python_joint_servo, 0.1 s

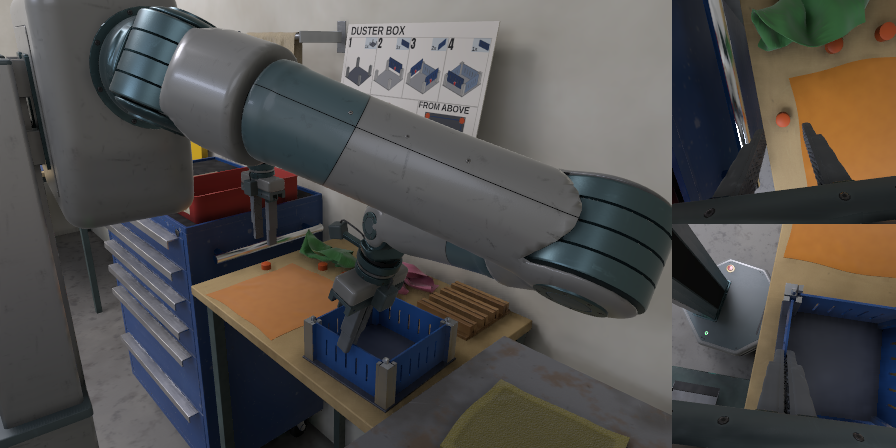R joints 63 59 -102 136 60 -58 -19, 339 -190 930, -6 32 -94, 99 16 0, 2. L joints 72 60 -102 127 -115 74 -101, 430 300 942, 0 0 -100, 12 -99 0, 50. Torso joints 876. Base. Camera -95 -774 1428, 54 77 -36, 82 -57 1
right.servo_j([1.091, 1.034, -1.787, 2.379, 1.043, -1.020, -0.330])
right.gripper.move(0.002)
left.servo_j([1.248, 1.047, -1.782, 2.217, -2.013, 1.287, -1.769])
left.gripper.move(0.050)
torso.move(0.876)
base.move(0.000, 0.000, 0.000)

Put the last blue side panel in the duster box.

right.servo_j([1.090, 1.034, -1.788, 2.376, 1.044, -1.019, -0.332])
right.gripper.move(0.017)
left.servo_j([1.235, 1.041, -1.786, 2.205, -2.026, 1.276, -1.770])
left.gripper.move(0.046)
